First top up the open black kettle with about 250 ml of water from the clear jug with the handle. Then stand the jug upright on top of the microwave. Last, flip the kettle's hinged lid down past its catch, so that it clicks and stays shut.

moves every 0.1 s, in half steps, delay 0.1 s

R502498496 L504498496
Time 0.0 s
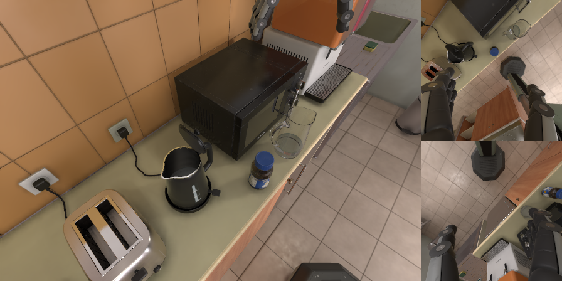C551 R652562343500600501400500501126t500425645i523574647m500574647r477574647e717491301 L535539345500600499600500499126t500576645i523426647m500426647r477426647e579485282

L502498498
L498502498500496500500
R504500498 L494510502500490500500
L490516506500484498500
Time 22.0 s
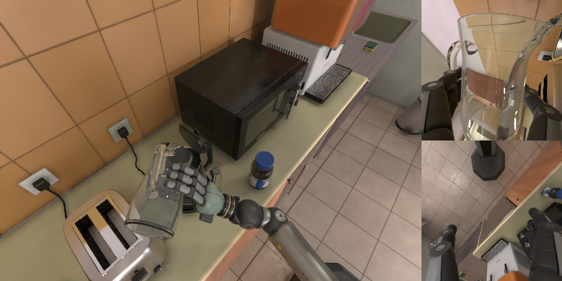C551 R651562343500600500400500501126t500425645i523574647m500574647r477574647e717492301 L468615309412455515455589508099t500560645i523446648m500444647r477441647e574648236

L502490500492500502500e492496496
L504490500492500502500e492496494
L504488500494500502500e492496494
Le494498498
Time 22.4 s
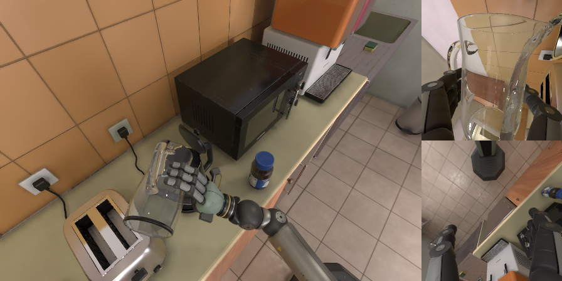C551 R651562343500600500400500501126t500425645i523574647m500574647r477574647e717492301 L468614309412455516455589504099t500560645i523446648m500443647r477441647e573647235

hold
hold
hold
hold
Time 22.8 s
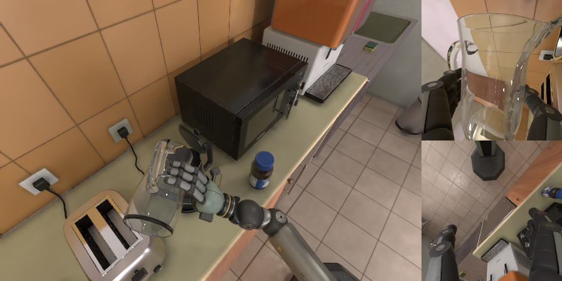C551 R651562343500600500400500501126t500425645i523574647m500574647r477574647e717492301 L469614310413455517455589503099t500560645i523446648m500443647r477441647e573647235

hold
hold
hold
hold
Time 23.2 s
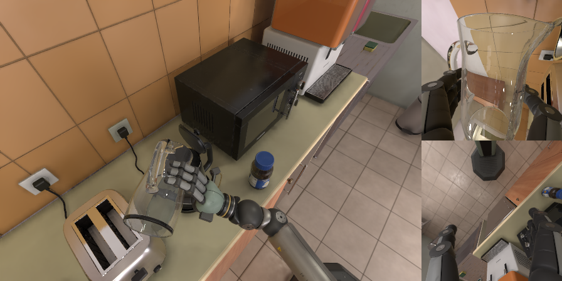C551 R651562343500600500400500501126t500425645i523574647m500574647r477574647e717492301 L469614310413455517455589503099t500560645i523446648m500443647r477441647e573647235

hold
hold
L502494496500500500500
L502496496502500500500
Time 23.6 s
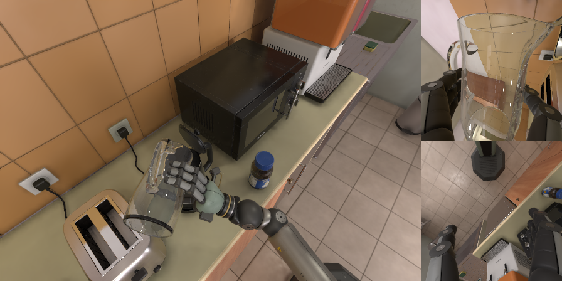C551 R651562343500600500400500501126t500425645i523574647m500574647r477574647e717492301 L468614310412455517455589504099t500560645i523446648m500443647r477441647e573647235

L502498494506500500500
L502500492510500498500
L502504490514500498500
L502502490518500498500
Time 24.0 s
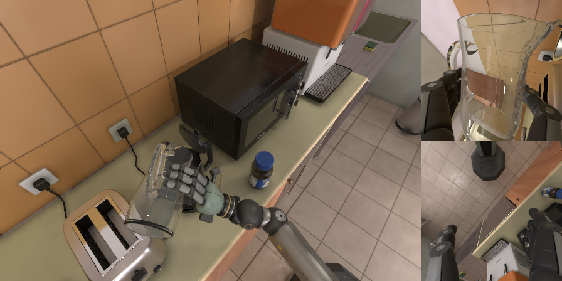C551 R651562343500600500400500501126t500425645i523574647m500574647r477574647e717492301 L468615309412455514456589510099t500560645i523446648m500443647r477441647e574648237

L500496492518502498500
L502486494518504498500
L504468498520506496500t500460497i500518500m500518501r500518501
L506446506522510494500
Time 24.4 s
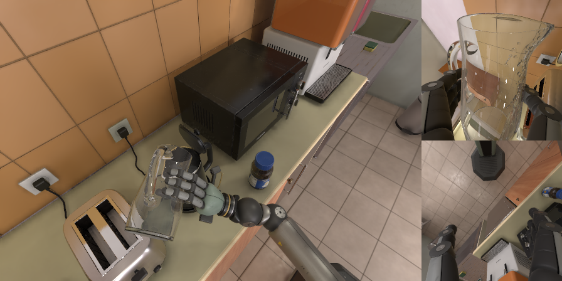C551 R651562343500600500400500501126t500425645i523574647m500574647r477574647e717492301 L468615308411455509458588524099t500560645i523446648m500443647r477441647e576649240

L508426514522514494500e484498510
L512412520522516494500e478496512
L514402526524518494500e474496522
L516400532524520492500e474496534
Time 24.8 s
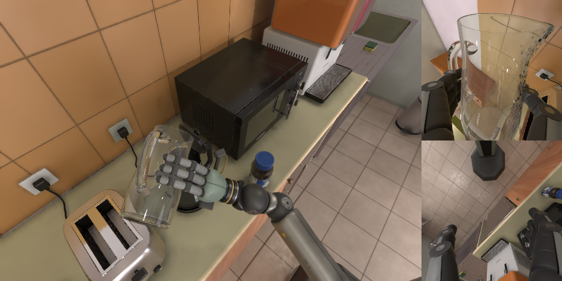C551 R651562343500600500400500501126t500425645i523574647m500574647r477574647e717492301 L469599311410458511467583544099t500560645i523446648m500443647r477441647e575649243

L520406538524518492500e474498548
L526408546524518492500e473498564
L530414556524518490500e477496580
L531422562522516490500e483492592
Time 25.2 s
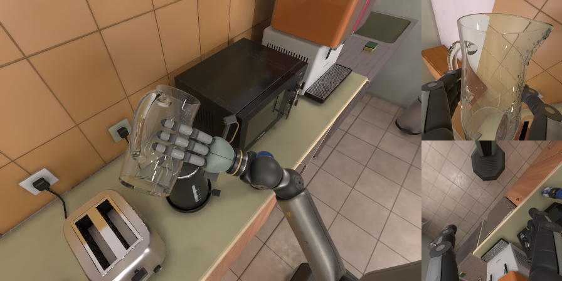C551 R651562343500600500400500501126t500425645i523574647m500574647r477574647e717492301 L473583320409462515479576561099t500560645i523446648m500443647r477441647e570649253

L535432568522516488500e491488602
L537444572522514488500e501484604
L539452578520514488500e509480606
L539460580520516488500e517478600
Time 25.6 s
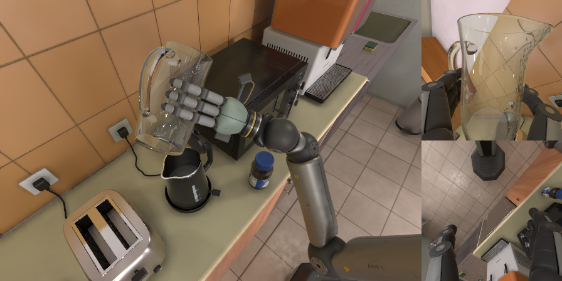C551 R651562343500600500400500501126t500425645i523574647m500574647r477574647e717491301 L480568338407469520496563578099t500560645i523445647m500443647r477441647e569647275

L541470580522516486500e525476590
L541478582522516484500e531472582
L543488582520516484500e535474572
L543500580520516484500e537478560
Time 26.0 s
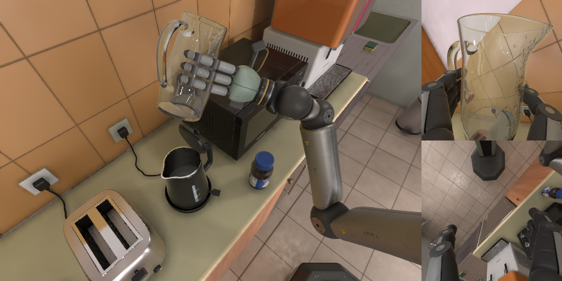C551 R651562343500600501400500501126t500425645i523574647m500574647r477574647e717491301 L489564356406476526512548587099t500560645i523445647m500443647r477441647e575641296

L543508582520518482500e540480550
L541514580520518482500e538480542
L541522580518518482500e538484534
L539528578516518482500e536486528
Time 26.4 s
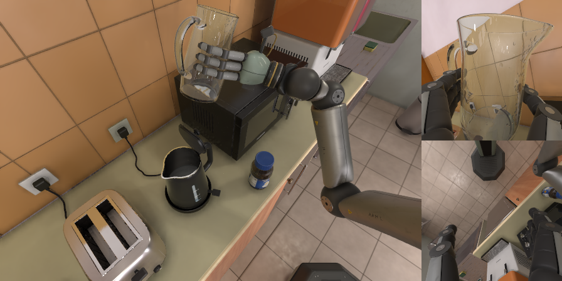C551 R652562343500600500400500501126t500425645i523574647m500574647r477574647e717491300 L497568376408485535529531590099t500559645i523445647m500443647r477441647e584637308

L539534578516518480500e532486522
L537536574514516482500e528488518
L535536570512514484500e526490516
L533534562510512486500e522490514
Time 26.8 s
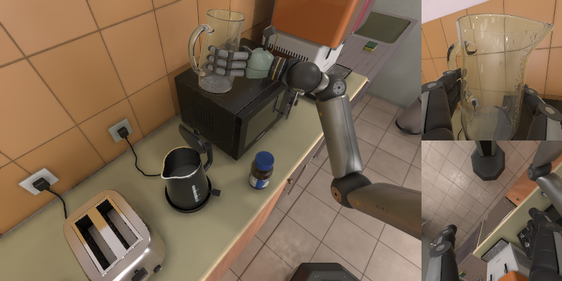C551 R651562343500600500400500501126t500425645i523574647m500574647r477574647e717491300 L504576392411493544543516589099t500559645i523445647m500443647r477441647e592634313

L530532556508510488500e518490512
L528528550506510490500e516490510
L526526548506508494500e512490512
L524522544504506496500e510490512
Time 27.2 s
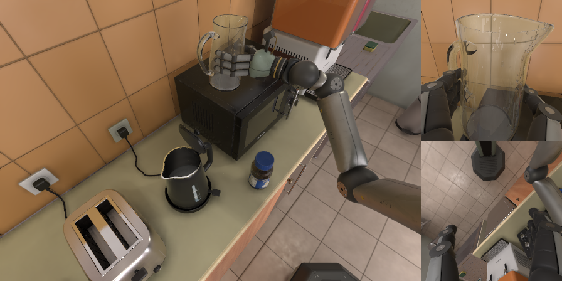C551 R651562343500600500400500501126t500425645i523574647m500574647r477574647e717491301 L511585407414499552552505586099t500559645i523445647m500443647r477440647e596632315

L522520538502504496500e508488514
L520512532502502498500e506488514
L516506520e504490510
L510500510500502500500
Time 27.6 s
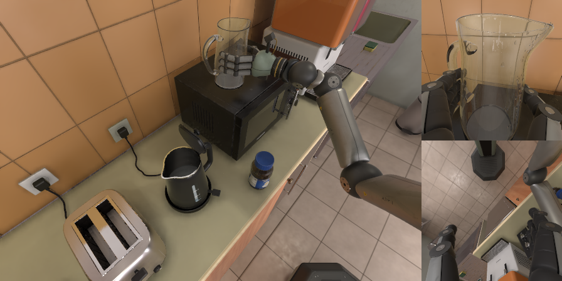C551 R651562343500600500400500501126t500425645i523574647m500574647r477574647e717491300 L514591416416500554554502584099t500559645i523445647m500442647r477440647e598630318

L506496502
Li500520499m500520500r500520501
L504494496502500500500
hold
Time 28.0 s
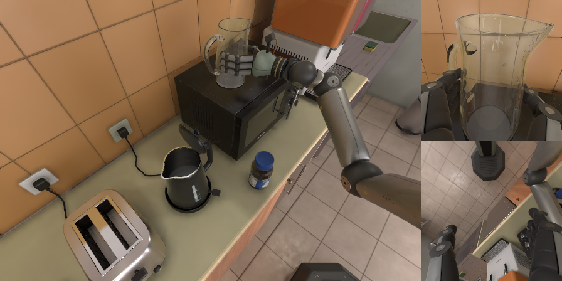C551 R651562343500600500400500501126t500425645i523574647m500574647r477574647e717491300 L515592418416500554554501584099t500559645i523445647m500442647r477440647e599630318

hold
hold
hold
L502492494
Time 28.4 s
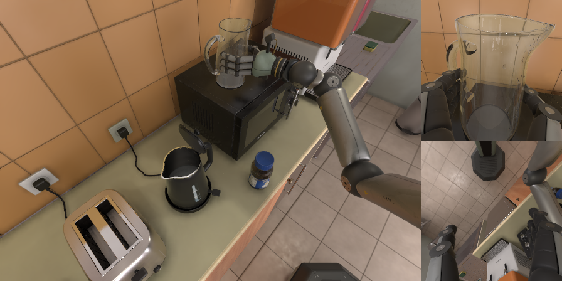C551 R651562343500600500400500501126t500425645i523574647m500574647r477574647e717491300 L515592418416500554554501584099t500559645i523445647m500442647r477440647e599630318

L502492492
hold
hold
hold
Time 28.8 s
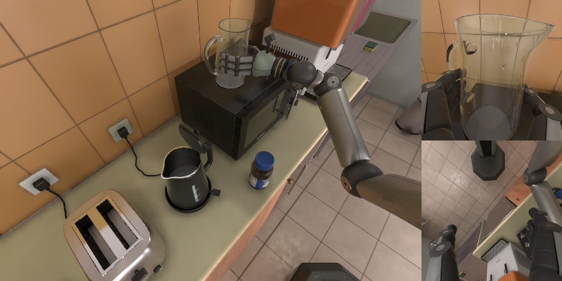C551 R651562343500600500400500501126t500425645i523574647m500574647r477574647e717491300 L515592417416500554554500584099t500559645i523445647m500442647r477440647e599630318

L504494496
L504498496
L504502496
L502504496
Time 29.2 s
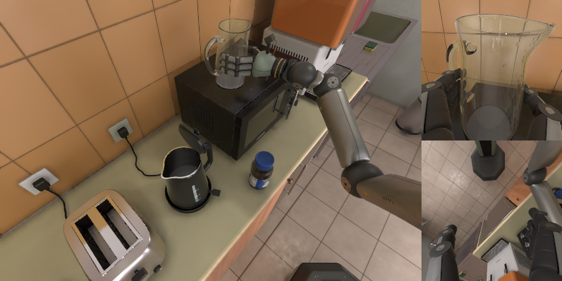C551 R651562343500600500400500501126t500425645i523574647m500574647r477574647e717491300 L515592417416500554554500584099t500559645i523445647m500442647r477440647e599630318

L502504496
L504506496
L504494496
hold
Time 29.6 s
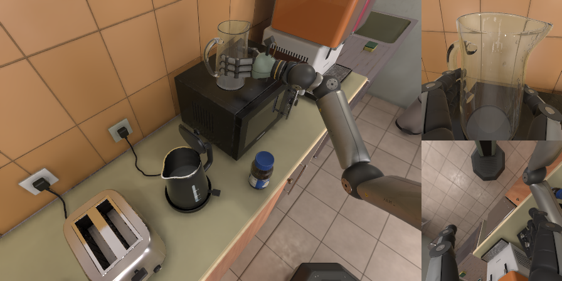C551 R652562343500600501400500501126t500425645i523574647m500574647r477574647e717491301 L515593417416500554554500584099t500559645i523445647m500442647r477440647e599631317

hold
hold
hold
L504494496
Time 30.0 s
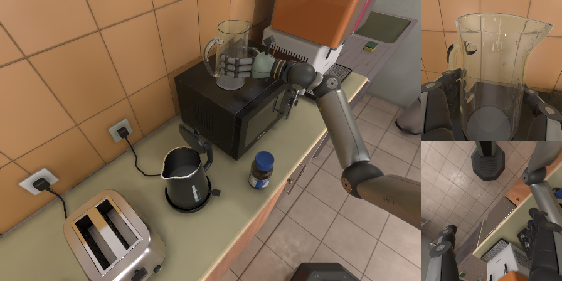C551 R651562343500600500400500501126t500425645i523574647m500574647r477574647e717491301 L515593417416500554554500584099t500559645i523445647m500442647r477440647e599630317

hold
hold
hold
hold
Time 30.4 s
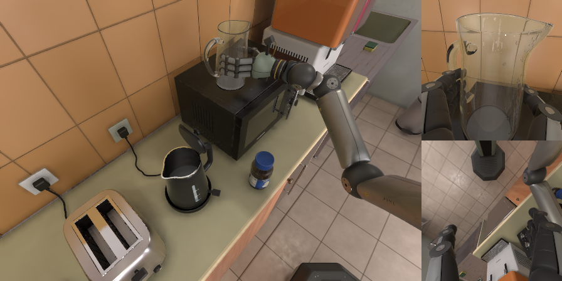C551 R652562343500600500400500501126t500425645i523574647m500574647r477574647e717491301 L515593417416500554554500584099t500559645i523445647m500442647r477440647e599630317

L502496496500500500500t500468498i500518501m500517501r500517502
Lt500486501i500507501m500507501r500507501
L504496496t500501500i500499500m500499500r500499500
hold
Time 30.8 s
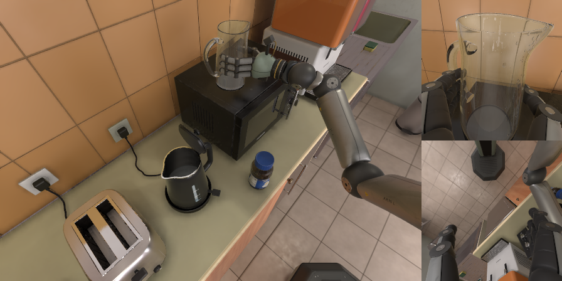C551 R652562343500600500400500501126t500425645i523574647m500574647r477574647e717491301 L515593417416501554554500584100t500559645i523444647m500442647r477440647e599630318

Lt500501500i500499500m500499500
Lr500499500
Lt500501500i500498500m500498500r500498500
Lt500506500i500494500m500495500r500494500
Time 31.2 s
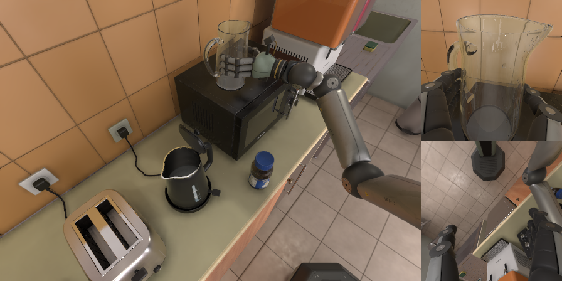C551 R652562343500600501400500501126t500425645i523574647m500574647r477574647e717491301 L515593417416501554554500584104t500561645i523442647m500440647r477438647e599630318

Lt500510500i500491500m500491500r500491500
Li500489500m500489500r500493501
Lt500510500i500492501m500490500r500493500
Li500492500
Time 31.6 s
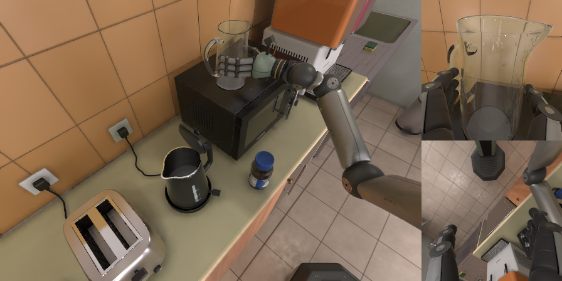C551 R652562343500600500400500501126t500425645i523574647m500574647r477574647e717491301 L515593417416500554554500584123t500570645i523432647m500430647r477429647e599630318

hold
hold
hold
hold
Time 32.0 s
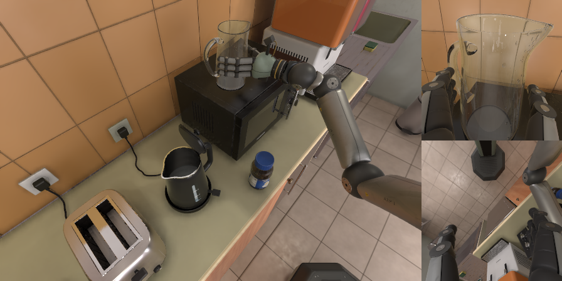C551 R652562343500600500400500501126t500425645i523574647m500574647r477574647e717491301 L515593417416501554554500584126t500576645i523426647m500426647r477426647e599630318

hold
hold
L502498498
L502498498500500502500
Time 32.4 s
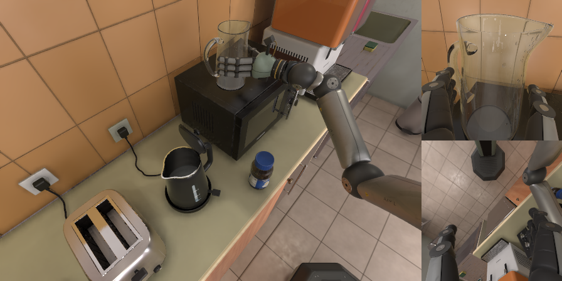C551 R652562343500600500400500501126t500425645i523574647m500574647r477574647e717491301 L515593417416501554554500584126t500576645i523426647m500426647r477426647e599630318

hold
L502498498
hold
Lt500498500i500501500m500501500r500501500
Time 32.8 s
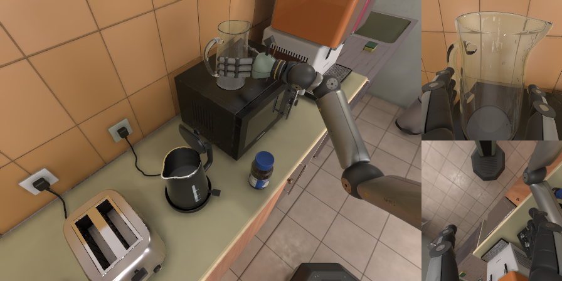C551 R652562343500600500400500501126t500425645i523574647m500574647r477574647e717491301 L515593417416500554554501584126t500576645i523426647m500426647r477426647e599630317

L510496492t500495500i500505500m500505500r500505500
L520496484t500494500i500505500m500505500r500505500
L538496470500498498500t500495500i500504500m500504500r500505500
L554496454t500496500i500504500m500504500r500504500
